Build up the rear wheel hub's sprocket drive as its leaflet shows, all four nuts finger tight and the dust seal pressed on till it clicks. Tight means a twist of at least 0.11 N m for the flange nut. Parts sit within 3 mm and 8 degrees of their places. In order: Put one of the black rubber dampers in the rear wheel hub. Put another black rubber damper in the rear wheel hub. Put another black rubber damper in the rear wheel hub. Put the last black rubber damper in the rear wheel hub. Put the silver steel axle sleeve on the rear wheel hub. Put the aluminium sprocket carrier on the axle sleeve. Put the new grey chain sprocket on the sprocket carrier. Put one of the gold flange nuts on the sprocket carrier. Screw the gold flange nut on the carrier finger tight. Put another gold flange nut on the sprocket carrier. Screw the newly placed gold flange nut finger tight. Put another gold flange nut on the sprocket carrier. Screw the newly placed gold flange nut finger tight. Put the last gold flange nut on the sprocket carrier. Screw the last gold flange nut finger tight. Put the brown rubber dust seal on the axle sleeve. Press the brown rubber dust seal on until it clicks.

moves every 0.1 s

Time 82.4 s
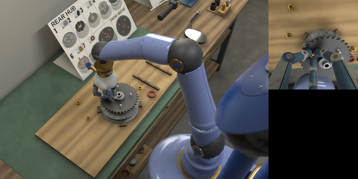C554 R472763434501600500595499532009t500487646i510506646m488507646e532662395

R500500501500556500500
R500500500500543500500
R500500500501520500500
R500500500501505500500
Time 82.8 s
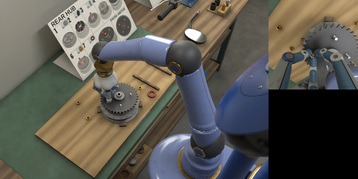C554 R473763434500600500596500471009t500488646i510506646m488507646e531662393

hold
hold
R500499500499498500500t500503499i495498498m504497498
R500498499499493500500t500499500i499500500m501500500
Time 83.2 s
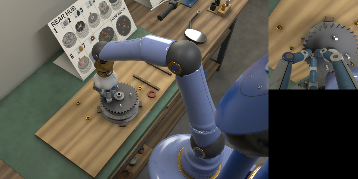C554 R473763434501600500596499474010t500487646i510506647m488507646e531662393

R500497499500474500500i501500500m499501500
R500497499500453500500t500499500i501501500m499501500
R500498500500444500500t500498499i502500499m498501499
R500500500500442500500t500498500i502500499m497502500
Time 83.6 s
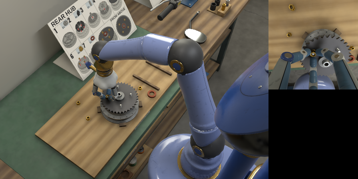C554 R473762434501600500591499542015t500484646i513508647m486508646e533662394

R500500500500441500500t500498499i502500499
R500500500500442500500t500499500m499500500e506501509
R501500500500442500500t500499500i502501500
R501500501499442500500
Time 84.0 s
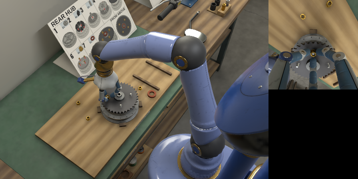C554 R473762434501600500534499594018t500483646i514508646m484509646e535662397

R500500500499442500500t500499500m500500501
R500500500500442500500
R500500500500443500500
R500500500500443500500
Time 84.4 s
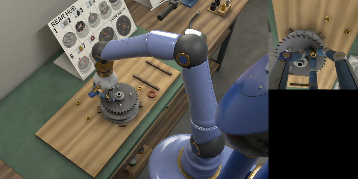C554 R473762434501600500440500580020t500482646i515509646m484509647e537662400

R500500500499442500500
R500499500500442500500e506503511
R500500500500442500500
R501500500500442500500
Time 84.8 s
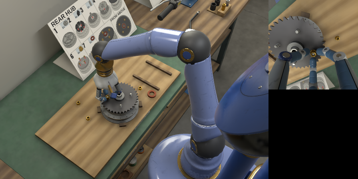C554 R473762434500600500400500503020t500482646i515509646m484509647e539663404

R500500500500442500500
R500500500500442499500
R500500500500442499500
R500500500500442500500e508506516
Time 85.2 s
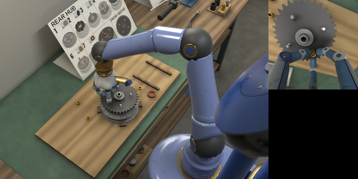C554 R473762434501600500427501432020t500482646i515509646m484509647e541665409

R500500500499442500500
R500500500499443500500
R500500499500442500500
R500500500500442500500
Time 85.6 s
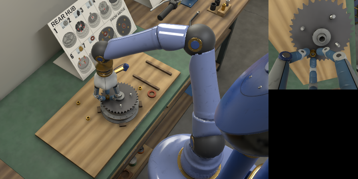C554 R473762434501600500518500402020t500482646i515509646m484509647e545668416

R500500500500442500500
R500501500500442500500e509514522
R500502500500442500500
R500502501499447500500
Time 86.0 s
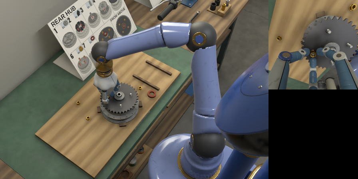C554 R473763434501600500588499452020t500482646i516509646m484509647e549674426

R500501500500467500500
hold
hold
hold
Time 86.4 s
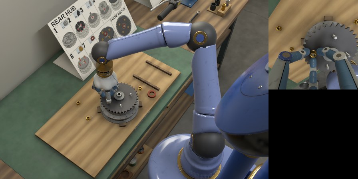C554 R473763434501600500595499469020t500482646i515509646m484509647e549676428

R500500499499502500500t500502501i498499501m503499500
R500500499499507500500t500504501i496498501m505497500
R500500500500527500500t500504500i496498500
R500500500501547500500t500506500i494497500m505497500
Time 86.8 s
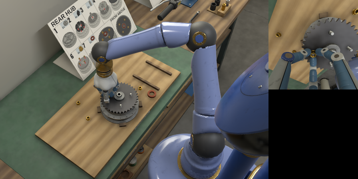C554 R473763434501600500582499443013t500485647i513507647m488507647e549675427

R500499500501556500500t500502499i496498499m501499499
R501499500500558500500t500504498i494497497m505496497
R501500500500559500500t500508495i489495493m510494493
R500500500500558500500t500511495i487493492m514492492
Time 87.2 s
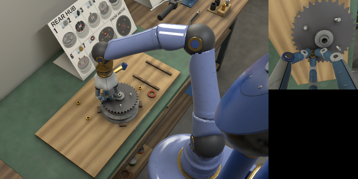C554 R473763434501600500518500402011t500486647i511506647m488506647e545669417

R500499500500558500500t500510495e493493485
R500499500500558500500
R500499500500558500500
R500499500500558500500
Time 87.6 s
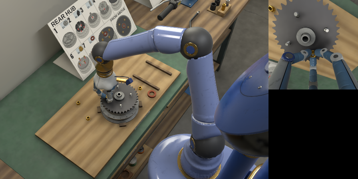C554 R472763434500600499435500424009t500487646i511506646m489506646e542665410

R500499501500558500500
R500499500500557500500
R501499500500558499500
R501499500500558499500
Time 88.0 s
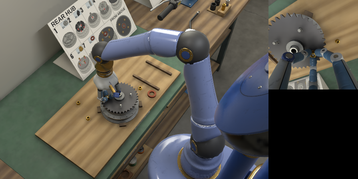C554 R472763434501600499401501514009t500487646i511506646m489506646e539664405

R500499500500558500500e496498493
R501499500501559500500
R501499500501559500500
R500499500500558500500
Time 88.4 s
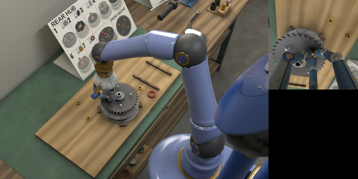C554 R473763434501600500449500586009t500487646i511506647m489506646e536663401

R500499500500558500500
R500499500500557500500
R500499500500557500500
R500499500501558500500
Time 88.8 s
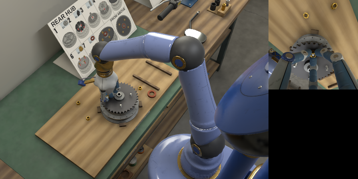C554 R473763434501600499534500594009t500487646i511506646m489506646e534662398

R500499500501559500500
R500499500500559500500
R500499500500558500500e498500497
R500499500500558500500
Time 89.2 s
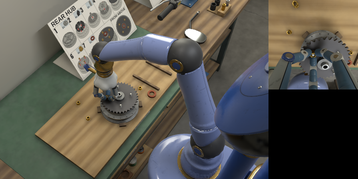C554 R473763434501600499595500532009t500487646i511506646m489506647e532662395

R500499500500558500500
R500499500501554500500
R500499500501534500500
hold
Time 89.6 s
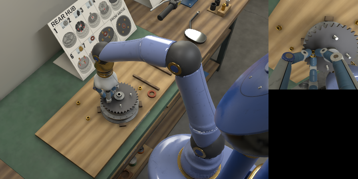C554 R473763434500600500595500470009t500487646i511506647m489506647e531662393

hold
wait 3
R500498500
hold
hold
